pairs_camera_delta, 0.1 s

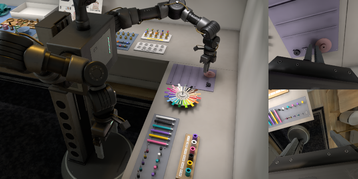R -94 187 943, 3 77 63, -34 60 -72, 110. L 449 -121 1653, 3 78 63, 69 -47 55, 10. Base. Camera 1023, -3 -77 -63

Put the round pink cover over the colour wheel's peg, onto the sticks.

R: position x=+0 y=+0 z=+0 | L: position x=+32 y=-1 z=+29 rotation rx=+0.1 ry=+0.7 rz=-0.1 grip=+1 | base forward=+0 left=+0 turn_left=+0.0
